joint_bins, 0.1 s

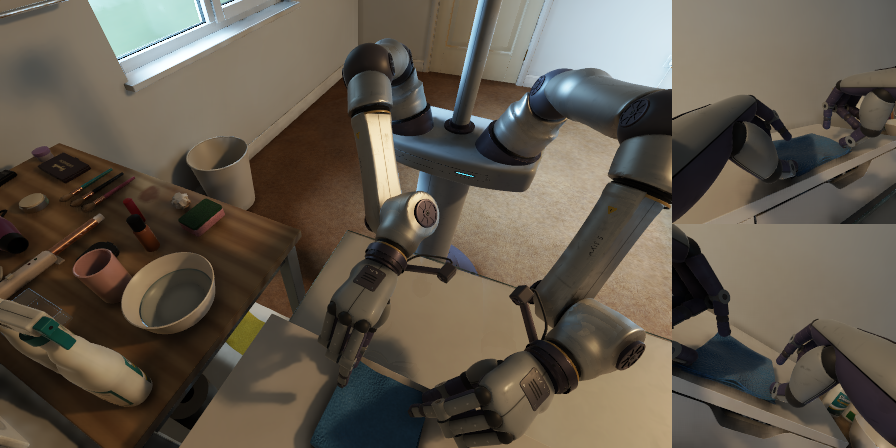R joints -22 72 71 -141 46 139, 780 90 877, 62 1 -78, 78 -4 62, 10, tips 17 28 137, 25 74 138, 5 36 99, -11 30 88. L joints 14 59 82 -61 -48 49, 767 207 871, 45 -66 -60, -79 3 -62, 12, tips 15 -26 137, 25 -74 138, 6 -36 99, -11 -31 88. Camera 924 191 1358, -56 -40 -73, -54 84 -5

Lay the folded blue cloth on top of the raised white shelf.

127 123 132 130 126 126 25 128 128 128 128 128 128 128 128 128 128 128 128 129 125 128 122 128 134 43 128 128 128 128 128 128 128 128 128 128 128 128
